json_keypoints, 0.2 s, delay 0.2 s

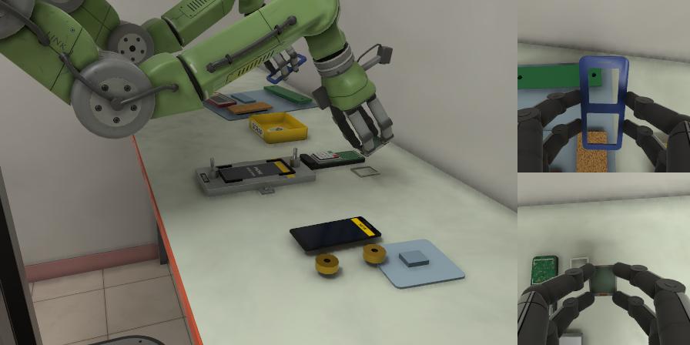R 561 -159 88, 51 1 -86, -2 -100 -3, 17, tips 18 -16 146, 18 17 146, -18 17 147, -18 -19 147. L 602 316 115, 52 12 -85, 13 -99 -6, 41, tips 18 28 146, 18 -30 146, -18 -30 146, -18 28 146. Base. Camera 126 -783 353, 32 85 -41, 94 -34 1
{"right": {"points": [500.5, -160.5, 191.0, 561.9, -140.6, 88.1, 561.0, -178.0, 87.2], "thumb": [18.5, -16.2, 146.3], "index": [18.4, 17.3, 146.3], "middle": [-18.4, 17.3, 146.6], "ring": [-18.4, -19.0, 146.6]}, "left": {"points": [540.0, 301.5, 217.2, 606.1, 285.9, 113.6, 597.9, 346.5, 117.3], "thumb": [17.7, 27.6, 146.2], "index": [18.4, -29.6, 146.1], "middle": [-18.4, -29.5, 146.1], "ring": [-18.4, 27.7, 146.2]}, "base": [0.0, 0.0, 0.000]}

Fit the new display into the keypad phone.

{"right": {"points": [546.4, -89.4, 183.7, 584.9, -69.8, 71.2, 585.0, -92.5, 69.5], "thumb": [18.4, -7.3, 143.0], "index": [18.4, 3.4, 141.1], "middle": [-18.4, 3.4, 141.3], "ring": [-18.4, -4.1, 141.3]}, "left": {"points": [539.8, 301.8, 217.2, 604.9, 293.6, 114.1, 598.7, 339.1, 116.8], "thumb": [17.6, 0.4, 136.1], "index": [19.4, 11.1, 128.1], "middle": [-17.4, 12.2, 126.2], "ring": [-17.4, -10.5, 129.1]}, "base": [-0.1, -0.1, 0.000]}
